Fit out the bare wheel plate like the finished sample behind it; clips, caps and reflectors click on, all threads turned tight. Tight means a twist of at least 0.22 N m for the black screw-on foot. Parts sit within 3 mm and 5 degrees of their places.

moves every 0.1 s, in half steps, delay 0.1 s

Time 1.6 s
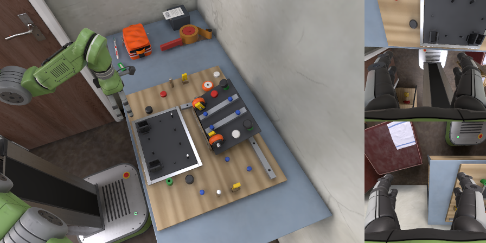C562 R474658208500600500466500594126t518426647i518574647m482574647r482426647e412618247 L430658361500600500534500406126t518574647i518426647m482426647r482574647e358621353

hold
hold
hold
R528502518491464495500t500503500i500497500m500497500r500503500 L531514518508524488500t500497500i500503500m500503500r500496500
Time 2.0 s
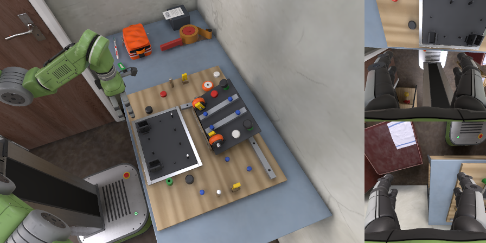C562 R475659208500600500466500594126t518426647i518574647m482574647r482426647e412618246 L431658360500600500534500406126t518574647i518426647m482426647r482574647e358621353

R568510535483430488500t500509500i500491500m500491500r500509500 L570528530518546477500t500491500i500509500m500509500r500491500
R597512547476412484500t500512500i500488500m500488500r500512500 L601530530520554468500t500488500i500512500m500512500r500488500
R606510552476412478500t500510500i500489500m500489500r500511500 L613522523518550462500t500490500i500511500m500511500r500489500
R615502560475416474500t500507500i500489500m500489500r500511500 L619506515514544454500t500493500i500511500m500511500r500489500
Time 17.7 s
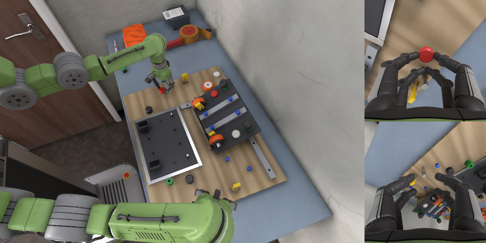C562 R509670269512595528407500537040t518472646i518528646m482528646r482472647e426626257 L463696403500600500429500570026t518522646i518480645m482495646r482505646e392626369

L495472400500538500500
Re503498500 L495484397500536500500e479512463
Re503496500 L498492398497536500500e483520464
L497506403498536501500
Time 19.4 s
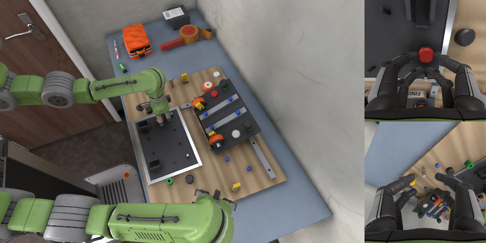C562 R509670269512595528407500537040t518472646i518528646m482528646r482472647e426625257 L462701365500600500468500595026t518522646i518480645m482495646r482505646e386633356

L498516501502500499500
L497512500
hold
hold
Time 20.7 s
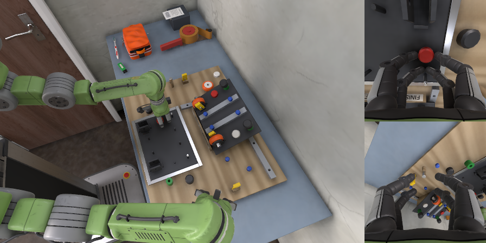C562 R509670269512595528407500537040t518472646i518528646m482528646r482472647e426625257 L462704365500600500468500595034t518527646i518477646m482491646r482509646e386634356

Lt500503501i500495501m500483501r500517501
Lt500498500i500499500m500488500
L497488500t500496500m500492500
L497470500i500501500
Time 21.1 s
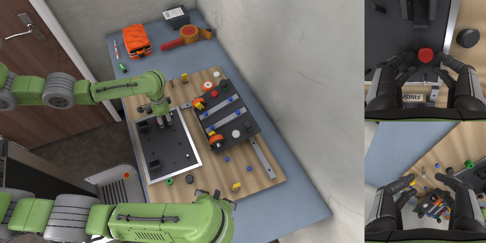C562 R509670269512595528407500537040t518472646i518528646m482528646r482472647e426625257 L462704365500600500468500595044t518531647i518471646m482473647r482527647e385634356

L498464501t500496500i500504500m500504500r500495500
Lt500495500m500505500
L498496504t500495500i500504500m500505500r500495500
Lt500495500i500504500m500505500r500495500
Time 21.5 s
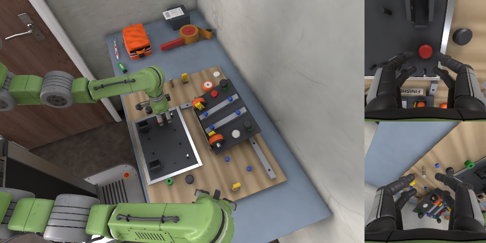C562 R509670269512595528407500537040t518472646i518528646m482528646r482472647e426625257 L462699365501600500468500595035t518525647i518474646m482475647r482523647e385632356

L498500501t500495500i500504500m500505500r500495500
Lt500495500i500504500m500505500r500495500
L497500500t500495500i500504500m500505500r500495500
L497500500t500495500i500504500m500505500r500495500
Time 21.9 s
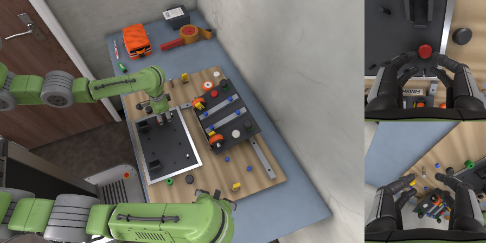C562 R509670269512595528407500537040t518472646i518528646m482528646r482472647e426625257 L462699366500600500468500595025t518519647i518478646m482480647r482518647e385632356

Lt500495500i500504500m500505500r500495500
Lt500495500i500504500m500505500r500495500
L498502501t500495500i500504500m500505500r500495500
Lt500495500i500504500m500505500r500495500
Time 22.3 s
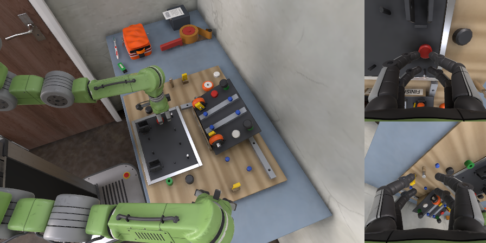C562 R509670269512595528407500537040t518472646i518528646m482528646r482472647e426625257 L462699366500600500468500595015t518513647i518483646m482485647r482513647e385632356

L497502500t500495500i500504500m500505500r500495500
L497506500t500495500i500504500m500505500r500495500
L496512501t500495500i500504500m500505500r500496500
L496518501t500497500i500504500m500505500
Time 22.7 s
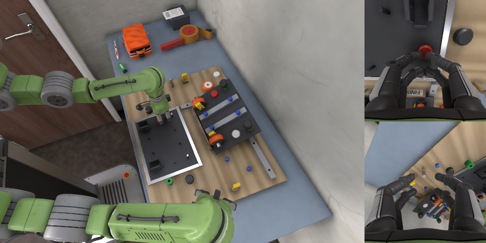C562 R509670269512595528407500537040t518472646i518528646m482528646r482472647e426625257 L462700366500600500468500595004t518507646i518487646m482491647r482507647e385632356

L494528499i500504500
L494538499
L493542501i500503501
L492544499r500497499
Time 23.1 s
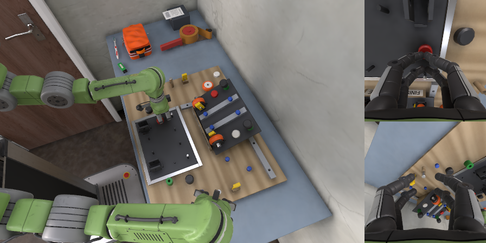C562 R508670269512595529407500537040t518472646i518528646m482528646r482472647e426625257 L463700366501600500468500595000t519503645i518491645m482493648r482507648e386633356

hold
hold
L493528501
L493512501t500495498i500510497m500515493r500485493
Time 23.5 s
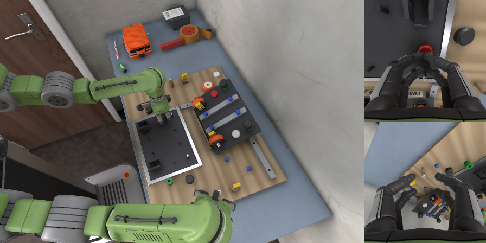C562 R508670269512595529407500537040t518472646i518528646m482528646r482472647e426626257 L463701366500600500468500595000t519503645i518491645m482493648r482507648e387632357

L493498501t500478486i500532479m500538473r500462473
L496484501t500465471i500548456m500551449r500449449
L497480500t500462466i500550449m500553441r500447441
Lt500463467i500549450m500552442r500448442
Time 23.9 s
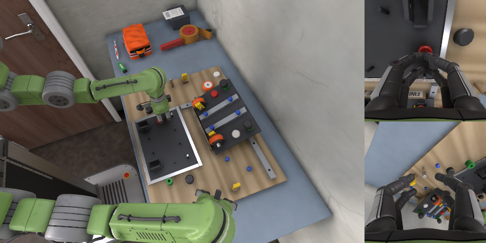C562 R509670269511595528407500537040t518472646i518528646m482528646r482472647e426626257 L463700366499600500468500595000t519502644i518493645m482496646r482505646e386632356

Lt500464468m500552443r500448443
Lt500465469
L498500501
hold
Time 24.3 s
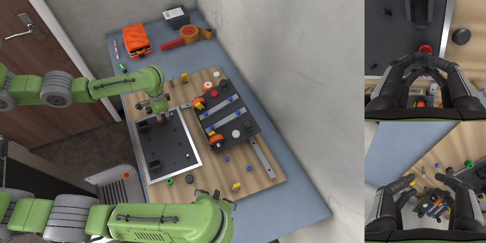C562 R508670269512595528407500537040t518472646i518528646m482528646r482472647e426625257 L462698366500600500468500595000t519501644i518493645m482496646r482504646e385632356

hold
L497506500t500469474i500546459m500548452r500452452
L497514500t500474480i500540468m500543462r500457462
L496522501t500479485i500533476m500537471r500463471
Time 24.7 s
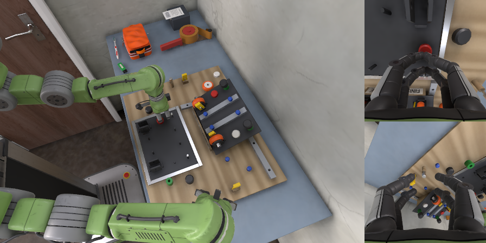C562 R509670269512595528407500537040t518472646i518528646m482528646r482472647e426625257 L462699366500600500468500595000t519501644i518493645m482496646r482504646e385632356

L496526501t500485490i500526484m500529479r500471479
L496526501t500492494i500516491m500521487r500479487
L496536501t500478483i500534475m500538468r500462468
L494538502t500466470i500547454m500550444r500450444
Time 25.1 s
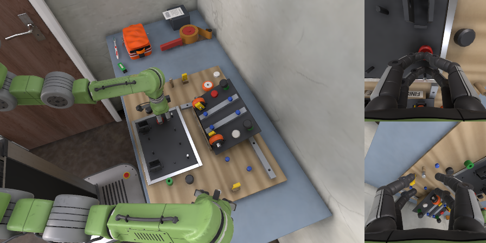C562 R508669269512595529407500537040t518472646i518528646m482528646r482472647e426625257 L462701365501600500468500595000t519503642i518493643m482495646r482505646e386633356

L494538502r500449444
Lt499510505i500493505m500499501r500502501
L494538499t499508506i500496506r500501502
Li500495505r500500501
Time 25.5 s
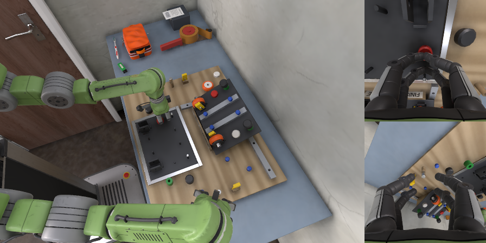C562 R508670269512595529407500537040t518472646i518528646m482528646r482472647e426625257 L462702366500600500468500595000t519503641i518493642m482495646r482506646e387633357

hold
L494536502t499505505i500496505m500502500
L494524502t499504505m500503500r500497500
L496508501m500501500
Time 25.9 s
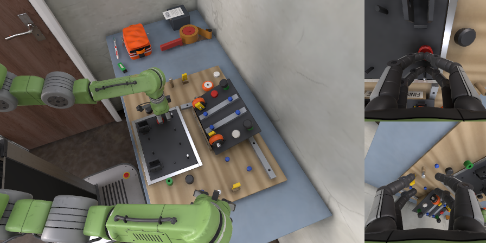C562 R508669269512595529407500537040t518472646i518528646m482528646r482472647e426626257 L462701366500600500468500595000t519503642i518493643m482493647r482507647e387633357

L496494501t500502504i500499503r500497499
L496482501t500501502i500501502
L497482500i500503501
L497488500t500499500i500505500
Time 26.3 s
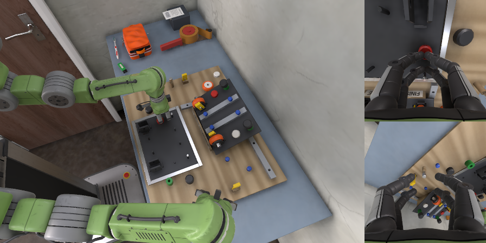C562 R509670269511595528407500537040t518472646i518528646m482528646r482472647e426626257 L462700366499600500468500595000t519505646i518491646m482492648r482506647e386632356

Lt500491495i500514493m500516492r500485492
Lt500474484i500536475m500539473r500462473
Lt500462469i500549452m500552449r500449450
Lt500460465i500550446m500553443r500448443
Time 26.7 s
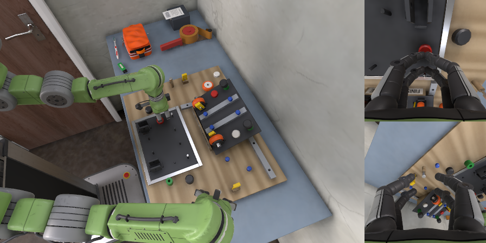C562 R508670269512595528407500537040t518472646i518528646m482528646r482472647e426625257 L462698366500600500468500595000t519503646i518494646m482495646r482504646e385632356

hold
Lt500466472i500547456m500548453r500452453
L497502500t500472478i500541465m500543462r500458463
L496510501t500477483i500535473m500537470r500464471
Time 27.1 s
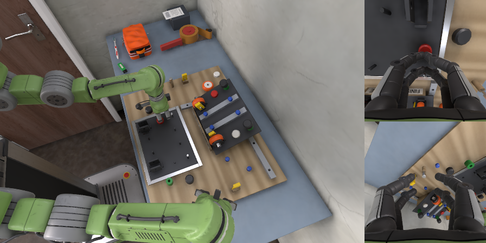C562 R509670269512595528407500537040t518472646i518528646m482528646r482472647e426625257 L462698366500600500468500595000t519502645i518494646m482495646r482504646e385632356

L496518501t500483488i500527481m500529479r500471479
L496524501t500490493i500518489m500521487r500480487
L498526501t500496497i500508496m500511494r500490494
L496532501t499492496i500513494m500516491r500485491
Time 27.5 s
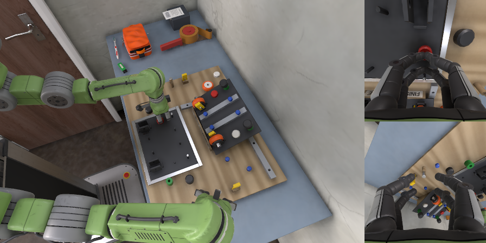C562 R508670269512595528407500537040t518472646i518528646m482528646r482472647e426625257 L462701366501600500468500595000t519504644i518494644m482494646r482505645e385633356

L496538501t499476485i500534476m500537471r500463471
L496540501t500507503i500494504m500498501r500502501
L496540501t500505504i500497504m500499502r500501502
Lm500500501
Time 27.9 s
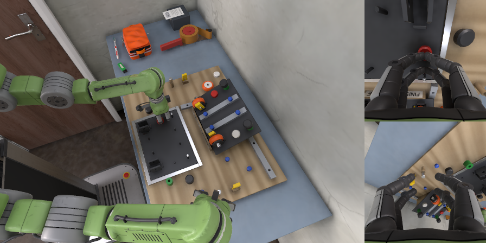C562 R508669269512595529407500537040t518472646i518528646m482528646r482472647e426625257 L462701366501600500468500595000t519504642i518494643m482493646r482506646e386633357

Lm500502500
Lr500498500
Lt499504504i500498504
L496532501t499503504i500493504
L496518501i500494503m500503499r500497499
L497502500t499502503i500494503
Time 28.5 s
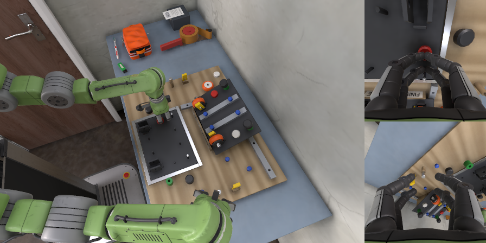C562 R508669269512595529407500537040t518472646i518528646m482528646r482472647e426625257 L462701366500600500468500595000t519504643i518493644m482493647r482507647e387633357

L498486501t500501503i500495503
L500480500t500489494i500519491m500526486r500474485
L497482500t500472480i500542470m500545464r500455464
Lt500463466i500551449m500554441r500447441
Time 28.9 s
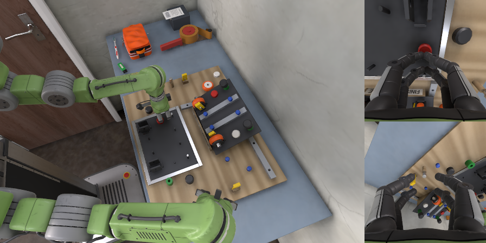C562 R509670269511595528407500537040t518472646i518528646m482528646r482472647e426625257 L463699366500600500468500595000t519502645i518492645m482495647r482505647e386632356

Lt500465468i500550451m500553442r500448442
Lt500465470r500448443
Lm500552443r500449444
Lt500466471
